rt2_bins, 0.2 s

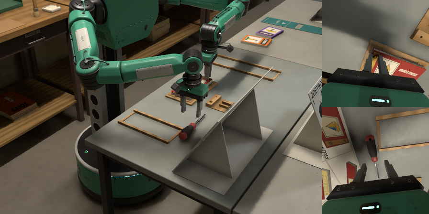R 691 -241 85, -1 2 -100, -98 -18 0, 54. L 519 91 48, 1 1 -100, 33 -94 0, 17. Base. Camera 1470 -1242 897, -58 62 -53, 73 68 0

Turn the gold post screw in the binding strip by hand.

0 128 128 128 128 128 128 130 128 128 128 126 127 213 215 128 128 128
